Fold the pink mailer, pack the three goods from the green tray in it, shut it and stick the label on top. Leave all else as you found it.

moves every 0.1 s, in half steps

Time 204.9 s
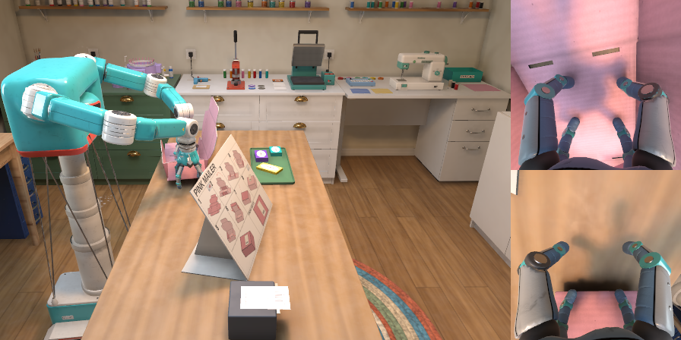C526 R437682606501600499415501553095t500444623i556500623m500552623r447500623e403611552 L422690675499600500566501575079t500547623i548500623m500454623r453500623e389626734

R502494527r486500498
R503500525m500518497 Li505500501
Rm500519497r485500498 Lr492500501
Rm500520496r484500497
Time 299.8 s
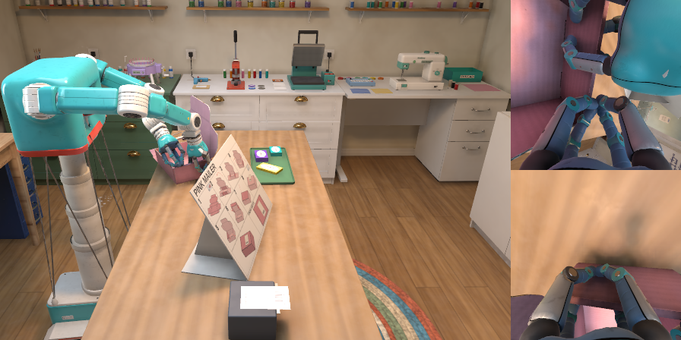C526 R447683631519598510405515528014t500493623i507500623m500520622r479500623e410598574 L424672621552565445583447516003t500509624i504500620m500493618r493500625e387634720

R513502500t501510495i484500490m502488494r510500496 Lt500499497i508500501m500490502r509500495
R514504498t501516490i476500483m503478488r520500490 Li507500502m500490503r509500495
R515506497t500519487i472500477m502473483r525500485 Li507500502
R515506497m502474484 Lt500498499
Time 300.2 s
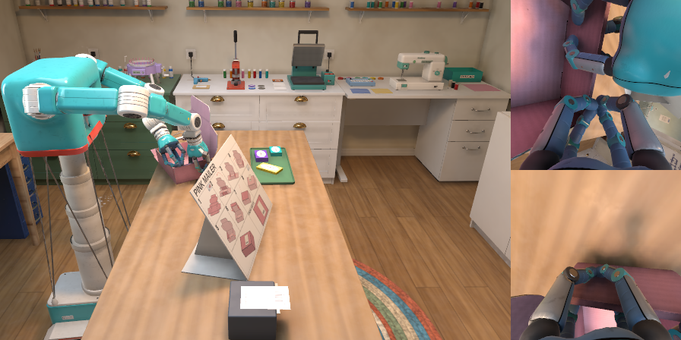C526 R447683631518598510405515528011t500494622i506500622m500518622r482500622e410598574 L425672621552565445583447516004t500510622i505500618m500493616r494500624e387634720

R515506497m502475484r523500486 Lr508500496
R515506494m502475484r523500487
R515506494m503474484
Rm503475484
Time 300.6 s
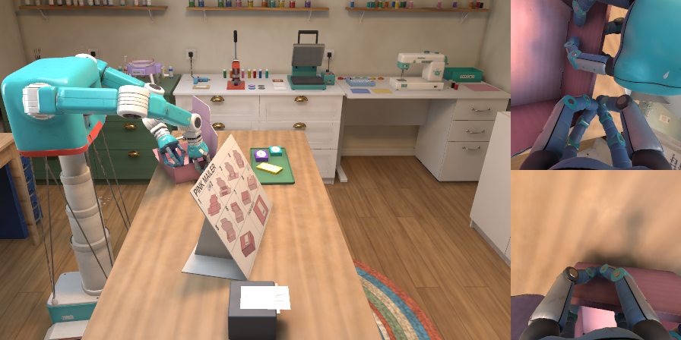C526 R447683631518598510405515528011t500494622i506500622m500519622r482500622e410599574 L425672621552565445583447516004t500510622i505500617m500493616r494500624e387634720

R515506497499498502500m503475484r522500487 Lt500497499
Rm503475484
Rm503475484
Rm503474484
Rm503474484
Rm503474484
Ri473500478m503474484
Rm503474484
Rm503474484
Rm503474484
Rm503474484
Rm503474484
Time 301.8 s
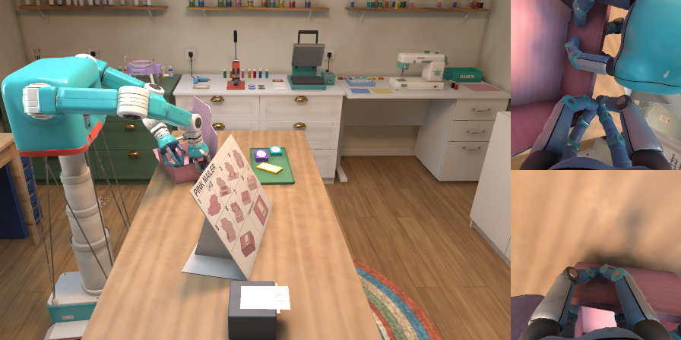C526 R447683630518598511405514528011t500494622i506500622m500519622r482500622e410599573 L425672621552565445583447516003t500509622i505500617m500493616r494500624e387634720

Rm504474484
Rm504474484
Rm504474484
Rm504474484
Rm504474484
Rm504474484
Rt501518487m504474484 Li506500504
Rt501518487m504474484
Rt501518487m504474484
Rt501518487m504474484r522501487
Rt501518487m504474484r522501487
Rt501518487m504474483r522501487
Rt501518487m504474483r522501487
Rt501518487m505474483r522501487
Rt501518487m505474483r522501487
Rt501518487m505474483r522501487
Rt501518488m505474484r522501488
Rt501518488m505474484r521501488
Rt501518488m505474484r521501488
Rt501518487m505474483
Rt501518487m505474484r521501488
Rt501518487m505474484r521501488
Rt501518488m505474484r521501488 L503534502
R513504500t501518488m505474484r521501488 L503524502
R512504501t501518487m505474483r521501488 L503512502
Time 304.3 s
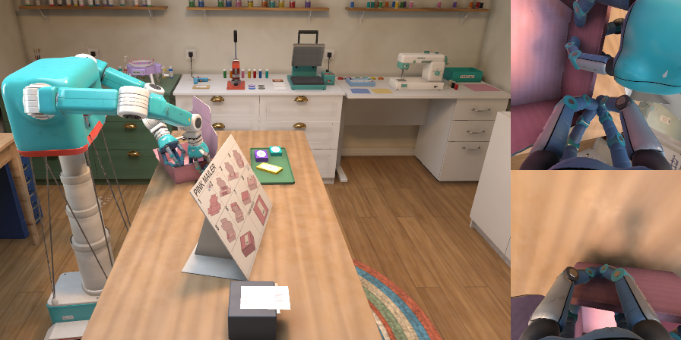C526 R447683630517598510405514528011t500494622i506500622m500519622r482500622e410599573 L425672621552566446584447516004t500509622i505500618m500492616r495500624e387634720

Rt501518487m505474483r521501488 L503500502
R510502503t501518487m505474483r521501488 L499488507
R506502502t501518487m505474483r521501488 L486472524t500498499m500495503e504486531
R500504503t501516490i476501483m505478487r517501491 L471460543i500500501m500500501e504482549
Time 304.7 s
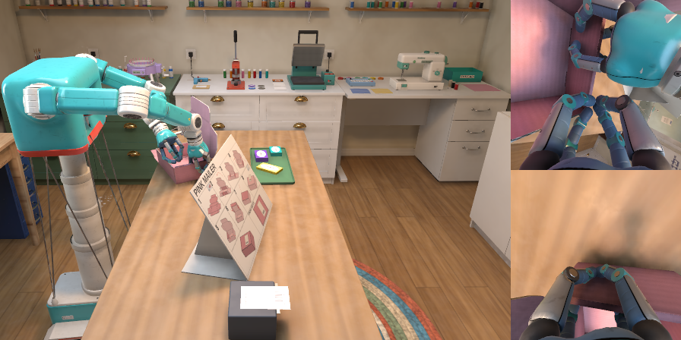C526 R447683630518598510405514527011t500494622i506500622m500518622r482500622e410598573 L422667625552567447584447516012t500509622i510500621m500484621r496500623e388631723

R499504504t501513492i480501486m505482490r513501494 L465462554i498500500m500502500e500486558
R499504504500500500500t501513492i480501486m505482490r513501494 L464468558m500503500
R499504502t501513492i480501486m505482490r513501494 L464478561i497500499
R499504502t501513492i480501486m505482490r514501493 L462486564m500502500
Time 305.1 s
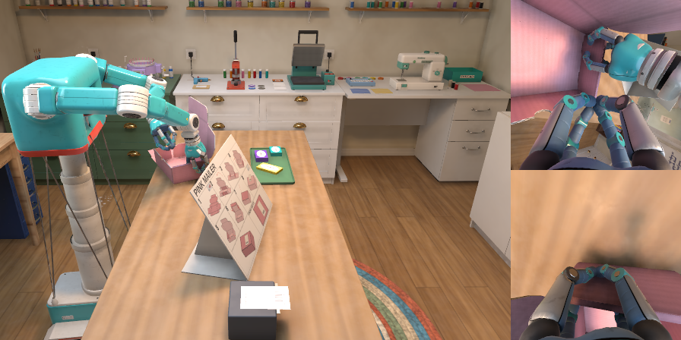C526 R445683631518598510405514528011t500494622i506500623m500518622r481500622e410598573 L414660637552567447584447516009t500509622i509500621m500487621r496500623e387629737

R502502501t501513492m505482490r514501493 L462490567m500502500e483496560
R502504501t501513492m506482490r514501493 L467494561i498500500r505500497
R504504501t501513492m506482490r514501493 L481500534
Rt501513492m506482490r514501493 Lt500499499m500501500
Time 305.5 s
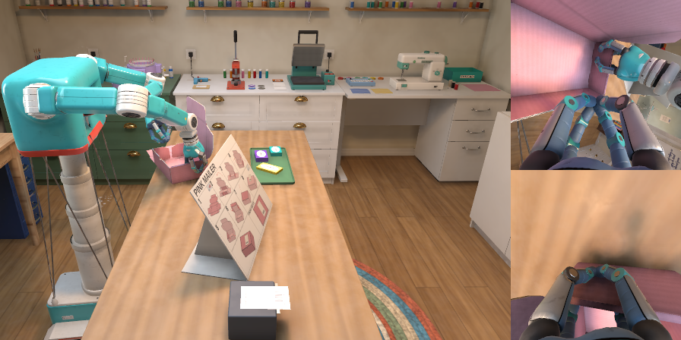C526 R443683630518598510405514528011t500494622i506500623m500518622r481500622e409597572 L406657649552567447583447516008t500509622i508500622m500488621r496500623e383628750

R509504502t501513492m506482490r514501493 Li497500499m500501500
Rt501513492m506482490r514501493
Rt501513491m506482490r514501493 Lm500501500
Rt501513491m506482490r514501493
Rt501513491m506482490r514501493 Lm500501500
Rt501513492m506482490r513501493 L502506497
Rt501513492m506482490r513501493
Rt501513492m506482490r513501493
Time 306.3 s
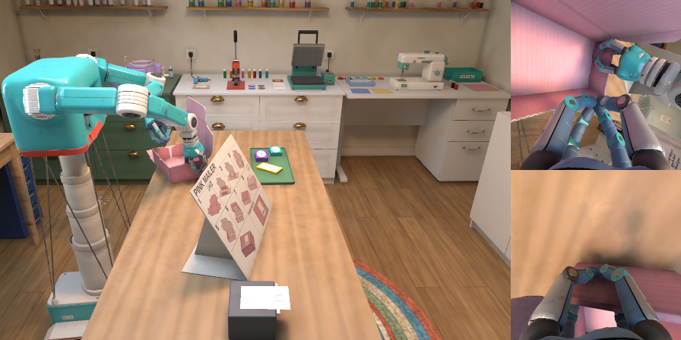C526 R443683630518598511405514528011t500494622i506500623m500518622r481500622e409597572 L406658649552567447584447516008t500510622i508500622m500489621r496500623e383628750

Rt501513492m506482490
Rt501513492m506482490r513501494
Rt501513492m506482490r513501494
Rt501513492m506482490r513501494
Rt501513492m506482490r513501494
Rt501513492m506482490r513501494
Rt501513492m506482490r513501494
Rt501513492m506482490
Rt501513492m506482490
Rt501513492m506482490
Rt501513492m506482490
Rt501513492m506482490
Rt501513492m506482490
Rt501513492m506482490
Rt501513492m506482490
Rt501513492m506482491
Rt501513492m506482491
Rt501513492m506482490
Rt501513492m506482490
Rt501513492m506482490
Rt501513492m506482490
Rt501513492m506482491
Rt501513492m506482491
Rt501513492m506482490
Rt501513492m506482490
Rt501513492m506482490
Rt501510495i485500491m503487494r509500496 L500504503499498504500r505500497
Rt500503499i495500498m501496499r503500499 L491502521493490522500t500505500i504500500m500496500r497500499
Rt500499500i501500500m500501500r499500500 L482498539485480539500t500515501i514500501m500488501r484500500
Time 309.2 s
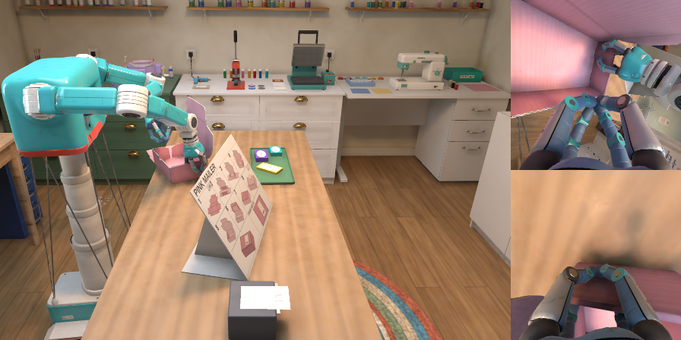C526 R443683630518598511405514528012t500493623i507500623m500519622r481500622e409597572 L405657651549569447586454520009t500510622i508500622m500488621r496500623e382628751

Rt500498500i502500500m500502500r498500500 L476498547484476546500t500521501i519500502m500484502r477500500e478508534
Rt500497499i503500499m500503499r497500499 L476498547486474547500i517500502r478500501e478502534
Rt500495499i505500499m500504499r496500499 L476498547487472546500t500508500i511500501e477502533
R507500501t500481499i520500499m500515500r485500500 L476498547490472545500
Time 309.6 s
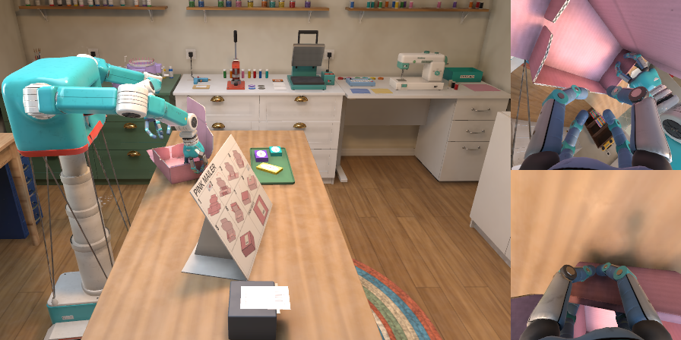C526 R443683630518598511405514527019t500490622i510500623m500522622r478500622e409597572 L399656661535577446590488542043t500530623i526500623m500474623r475500623e377629761

R501488498499500502500t500472500i530500499m500525501r477500501 L478498547492472545500t500499500
R497474495498502503500t500470501i532500500m500528501r472500501 L482496545492472545500r499500500
R495468493496502505500t500478501i524500501m500521501 L481496546494470546500t500499500
R495466493495500506500m500510500r490500500 L481498546497468546500t500499500
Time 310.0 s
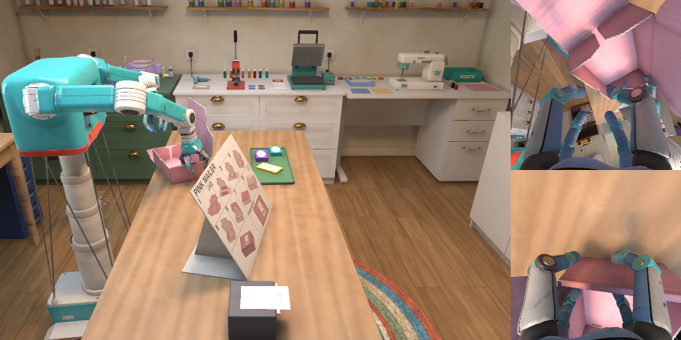C526 R441678629516598509405513528076t500459623i540500623m500548623r452500623e409593570 L393655672520583448577520561044t500529623i528500623m500473623r472500623e371628768

R495468496493500509500m500501500r499500500 L480498548500468546500
R498468496493500512500m500496500r504500500 L482498552501468544500e473478537
R497468498493500512500m500495500 L485500554504468544500t500499500
R495468503493500512500 L488504557501470541500
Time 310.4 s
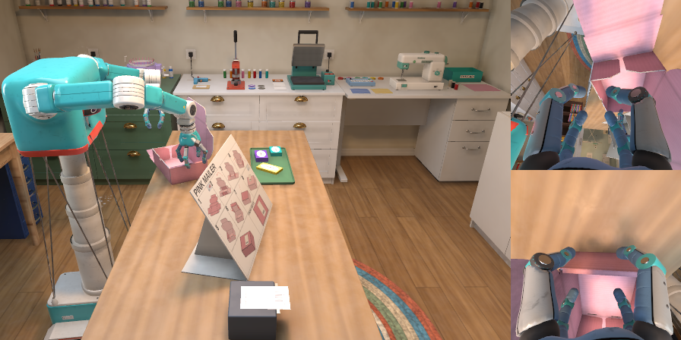C526 R438671628509599506404507528082t500454623i546500623m500549623r451500623e408589569 L388654682506587451553539575043t500529623i528500623m500473623r472500623e366626775

R485482522493500509500e493452505 L489516563491478524500
R477494543493500509500 L488528570481486508500
R472502552494500508500 L485540577472494493500
R473508550497500508500 L482548578467500484500
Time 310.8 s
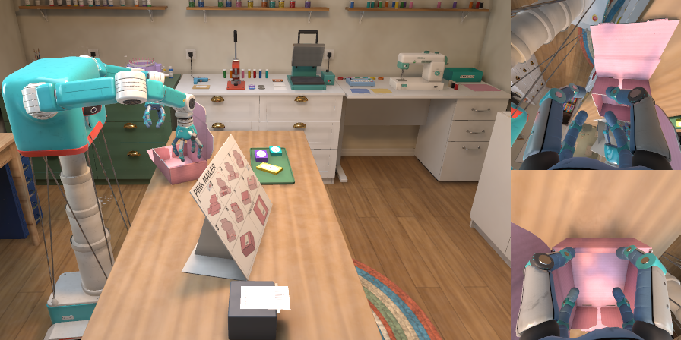C526 R432667635501600501404501528079t500454623i546500623m500546623r453500623e409587576 L383659698502580441536555576042t500528623i528500623m500473623r472500623e347627787

R474516549 L471554569465500480500
R480528545 L465562557465500477500
R490544533e498486519 L473576547465500477500
R498556519e500498510 L483590540466498478500
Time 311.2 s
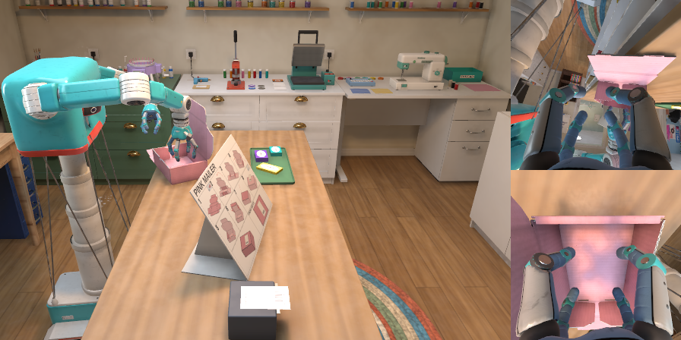C526 R426673643499600500404499528079t500454623i546500623m500546623r453500623e410591584 L376671709512560421546567558042t500528623i528500623m500473623r472500623e318630793

R505562509e500504503 L489598530465498480500
R508556506 L490590520469498481500
R508534503 L494556511481498488500
L499522504
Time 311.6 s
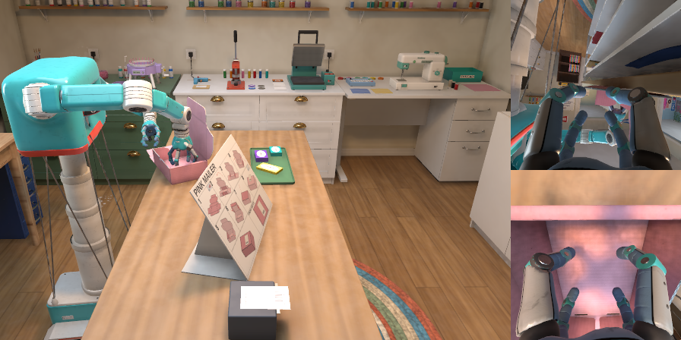C526 R425683644499600500404499528079t500454623i546500623m500546623r453500623e410597586 L373686714520539410554572543042t500528623i528500623m500473623r472500623e305645786

R509504502
R508504503498500499500
hold
hold
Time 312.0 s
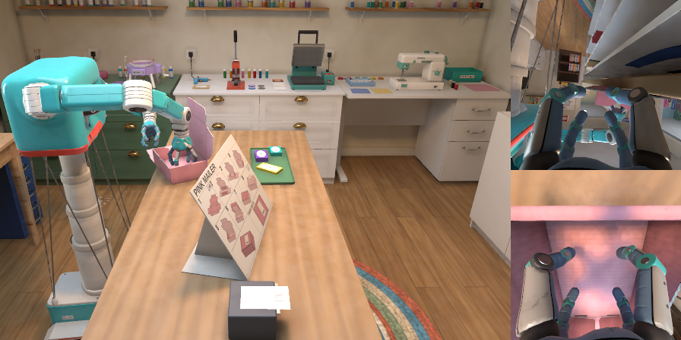C526 R425683644500600500404500528079t500454623i546500623m500546623r453500623e410597586 L373687714520539410554572543042t500528623i528500623m500473623r472500623e305645786

hold
hold
R509504505 L506506502
R512504504
hold
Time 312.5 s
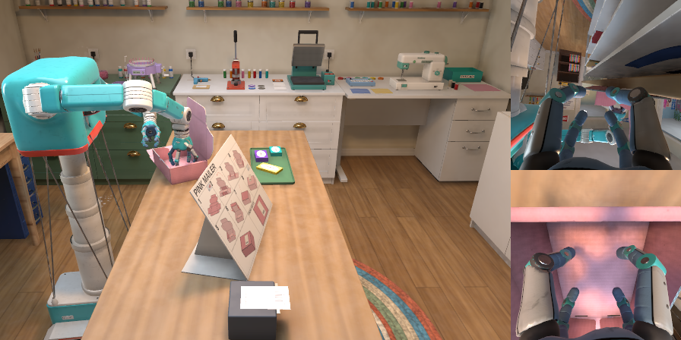C526 R426683644500600500404500528079t500454623i546500623m500546623r453500623e410597586 L373687714520539410554572543042t500528623i528500623m500473623r472500623e305645786

hold
R506506505 L503504500
R508522506 L507508488
R511538506 L510512475
R511542506 L511514470
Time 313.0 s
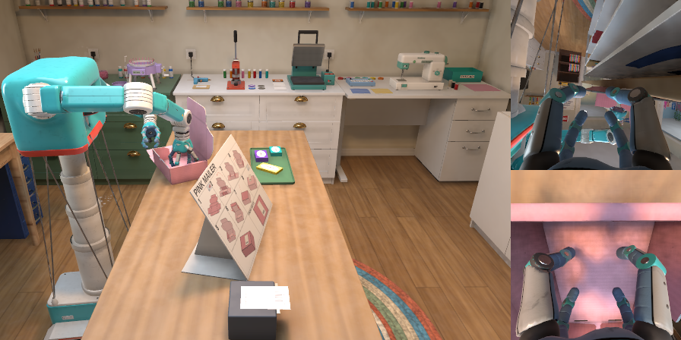C526 R426687644500600500404500528079t500454623i546500623m500546623r453500623e410600587 L374687711520539410554572543042t500528623i528500623m500473623r472500623e306646785

R509534505 L510516475
R509520505 L505512484
L507508495
hold
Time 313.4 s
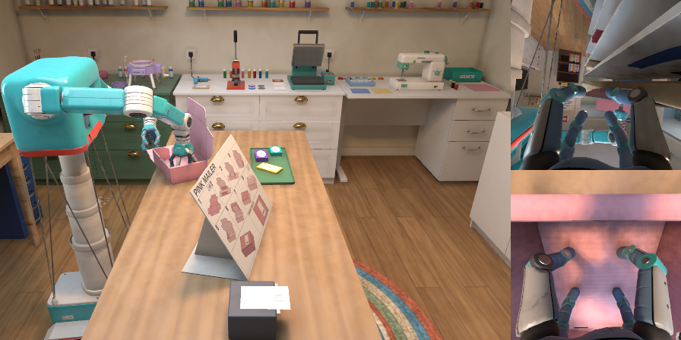C526 R426690644500600501404500528079t500454623i547500623m500546623r454500623e410602588 L375689707520539410554572543042t500528623i528500623m500473623r472500623e308648784

hold
R506524502 L507512491
R506528502 L510518477
R507530501i499500500 L512520471502500501500
